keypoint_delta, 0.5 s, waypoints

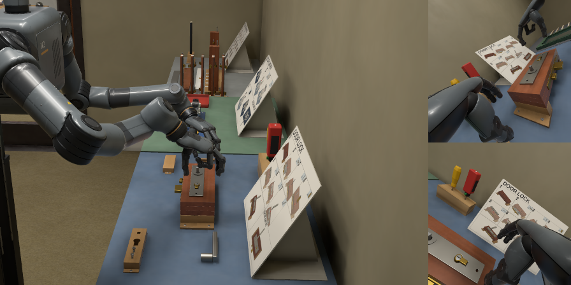R -17 661 1458, 9 99 7, 100 -9 -1, 76, tips 17 1 123, 28 92 125, 6 94 124, -13 40 67. L -15 737 1773, 17 93 -32, -75 33 57, 64, tips 17 -6 124, 27 -87 125, 6 -87 124, -13 -40 67. Base. Camera 826, 1 37 93, 100 -3 0

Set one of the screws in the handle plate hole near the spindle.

R466514413527500483485498513t500509500i498489500m500491500r500499499 L500500500497502502504499497t500500500i500500500m500500500r500500500
